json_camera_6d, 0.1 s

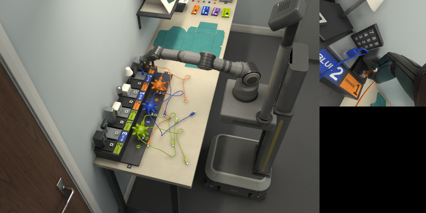R -84 -269 2024, 17 31 94, -92 -30 26, 0, tips 8 34 103, 13 50 106, 6 38 53. Base. Camera 1491, -7 -64 -77
{"arm": {"position": [-0.084, -0.269, 2.024], "rotation": [-0.359, 0.903, -0.237, -0.918, -0.296, 0.263], "gripper": 0.000, "thumb": [0.008, 0.034, 0.103], "index": [0.013, 0.050, 0.106], "middle": [0.006, 0.038, 0.053]}, "base": [0.000, 0.000, 0.000]}

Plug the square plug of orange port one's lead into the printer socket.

{"arm": {"position": [-0.081, -0.262, 2.034], "rotation": [-0.357, 0.903, -0.240, -0.917, -0.290, 0.275], "gripper": 0.000, "thumb": [0.019, 0.073, 0.076], "index": [0.024, 0.008, 0.074], "middle": [0.006, 0.037, 0.053]}, "base": [0.000, 0.000, 0.000]}
